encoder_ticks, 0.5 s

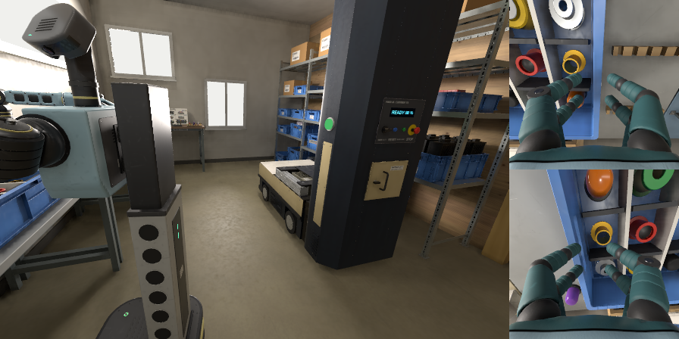R joints 111 44 -108 72 106 -92 -70, 560 -300 985, -1 1 -100, -10 99 1, 34, tips 18 -25 131, 19 25 131, -19 25 131, -19 -25 131. L joints 113 55 -103 108 -76 92 153, 452 228 981, 0 0 -100, -21 98 0, 33, tips 19 25 131, 19 -24 131, -19 -25 131, -19 25 131. Torso joints 630. Base. Camera -350 679 1220, -11 -95 -30, -99 11 3
3314,2553,822,2867,3249,998,1247,34,18,-25,131,19,25,131,-19,25,131,-19,-25,131,3339,2679,876,3272,1186,3098,3791,33,19,25,131,19,-24,131,-19,-25,131,-19,25,131,630,0,0,2048

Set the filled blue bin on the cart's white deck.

3292,2540,822,2768,3235,993,1089,34,19,-25,131,19,25,131,-19,25,131,-19,-25,131,3338,2681,876,3273,1185,3097,3790,33,19,24,131,19,-25,131,-19,-25,131,-19,25,131,631,0,0,2048
